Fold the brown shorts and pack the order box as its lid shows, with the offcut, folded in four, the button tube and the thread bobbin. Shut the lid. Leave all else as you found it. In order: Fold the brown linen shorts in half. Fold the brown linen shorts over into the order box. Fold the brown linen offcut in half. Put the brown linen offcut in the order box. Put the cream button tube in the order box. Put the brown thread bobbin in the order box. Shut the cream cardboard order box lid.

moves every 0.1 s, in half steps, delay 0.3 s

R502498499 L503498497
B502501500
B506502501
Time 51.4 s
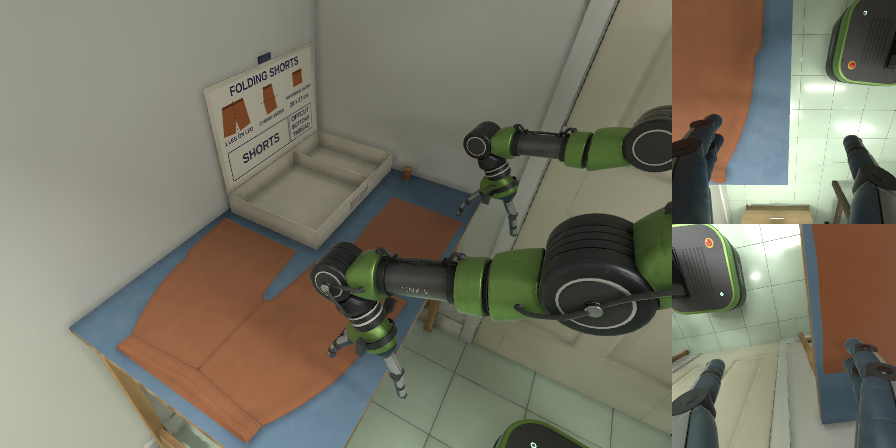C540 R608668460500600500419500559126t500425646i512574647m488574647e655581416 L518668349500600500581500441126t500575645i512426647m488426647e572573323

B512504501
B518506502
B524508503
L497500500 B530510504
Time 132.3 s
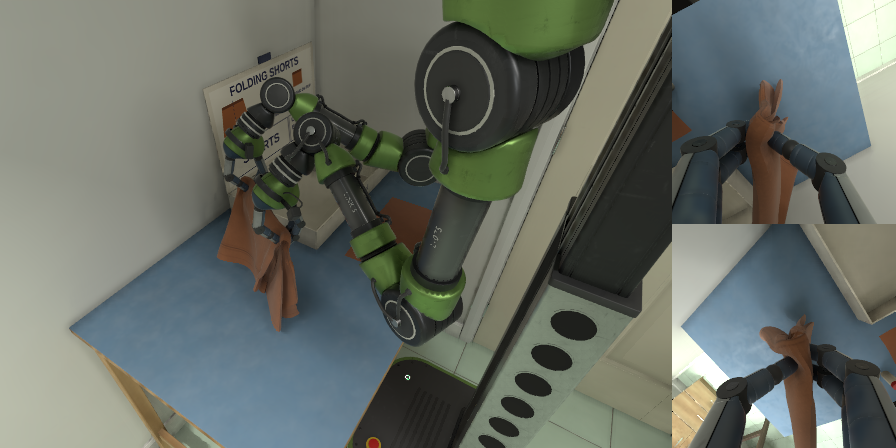C540 R448632447485599493589517542001t500506639i512524646m488524646e552612448 L469632401485599493411483458003t500491640i512471645m488472645e537625353

L502498499
hold
hold
hold
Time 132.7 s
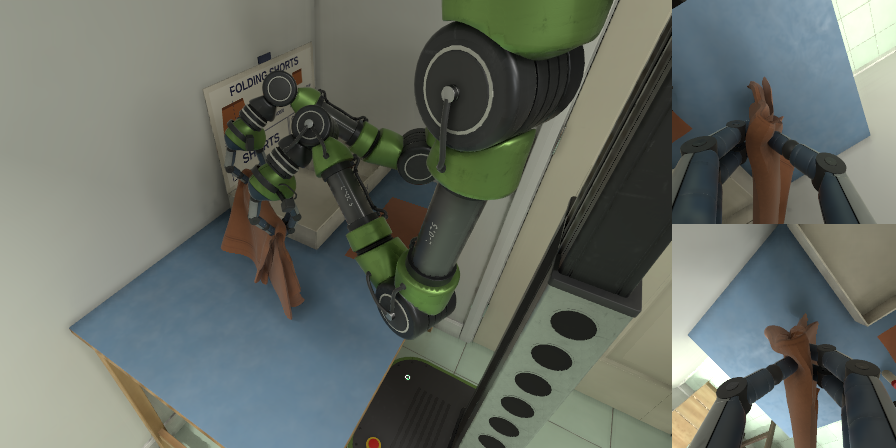C540 R448630449485599494590517539001t500506639i512524646m488524646e551612448 L468630403484598493410482461002t500491640i512471645m488472645e536624355

hold
hold
hold
hold
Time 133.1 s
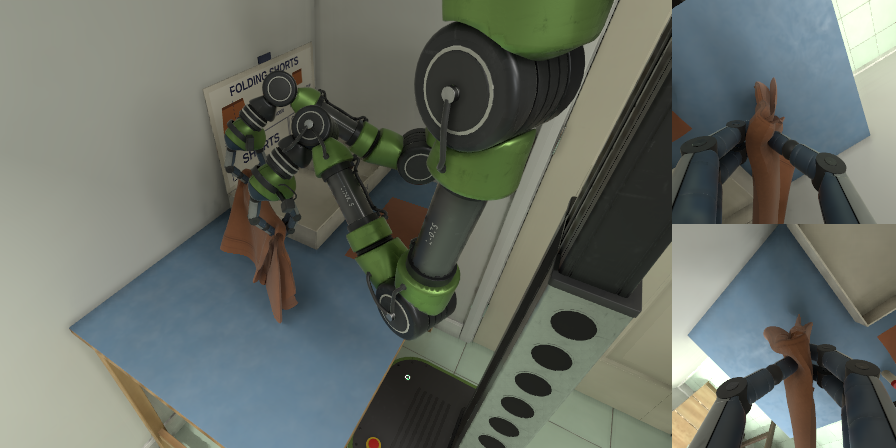C540 R448630449485599494590517539001t500506639i512524646m488524646e551612448 L468631403484598493410482461002t500491640i512471645m488472645e536624355

hold
hold
hold
hold
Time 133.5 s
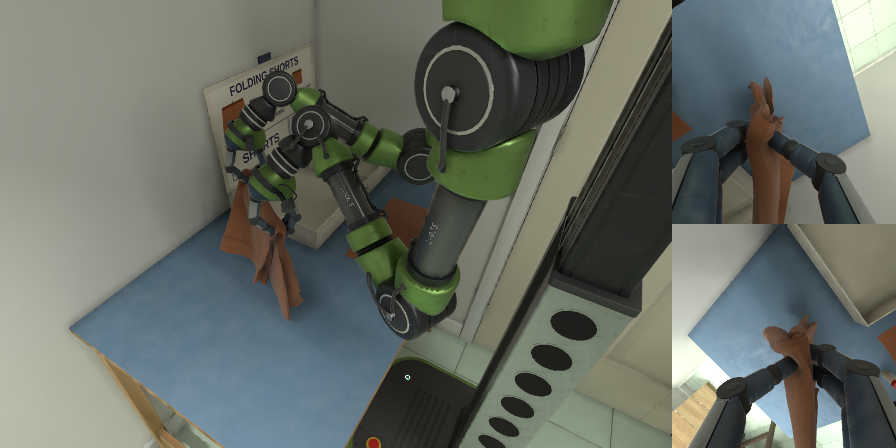C540 R448630449485599494590517539001t500506639i512524646m488524646e551612448 L468631403484598493410482461002t500491640i512471645m488472645e536624355

hold
hold
hold
hold
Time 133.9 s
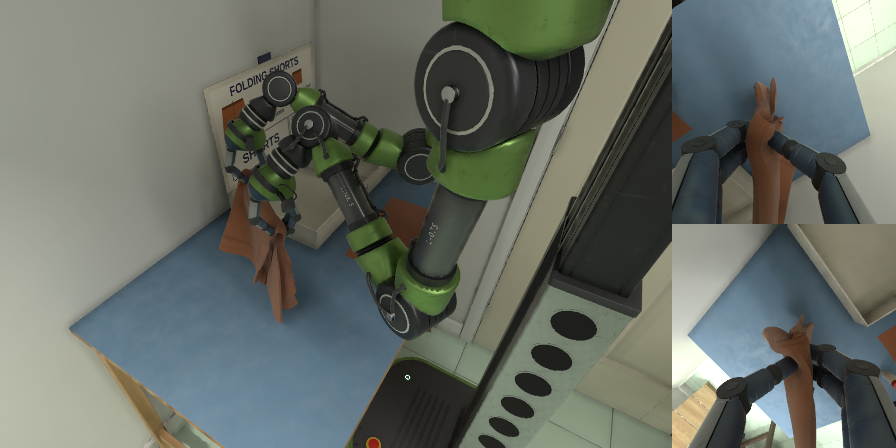C540 R448630449485599494590517539001t500506639i512524646m488524646e551612448 L468631403484598493410482461002t500491640i512471645m488472645e536624355

hold
hold
hold
hold
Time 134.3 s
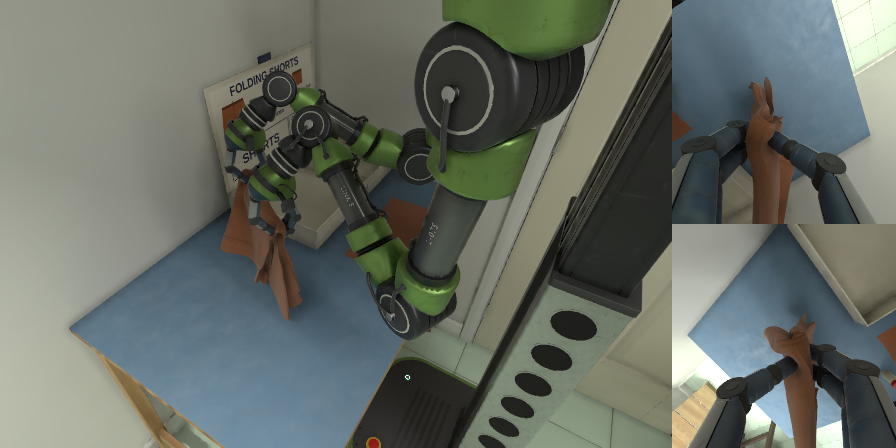C540 R448630449485599494590517539001t500506639i512524646m488524646e551612448 L468631403484598493410482461002t500491640i512471645m488472645e536624355

hold
hold
hold
hold
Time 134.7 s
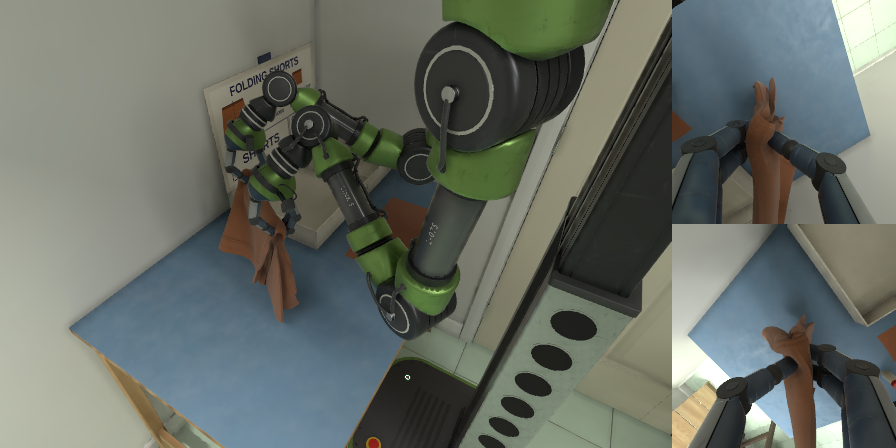C540 R448630449485599494590517539001t500506639i512524646m488524646e551612448 L468631403484598493410482461002t500491640i512471645m488472645e536624355

hold
hold
hold
hold
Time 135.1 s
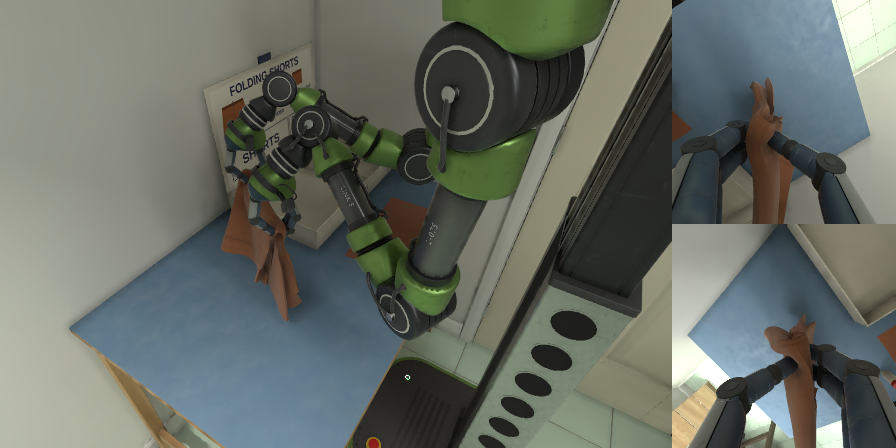C540 R448630449485599494590517539001t500506639i512524646m488524646e551612448 L468631403484598493410482461002t500491640i512471645m488472645e536624355

hold
hold
hold
hold
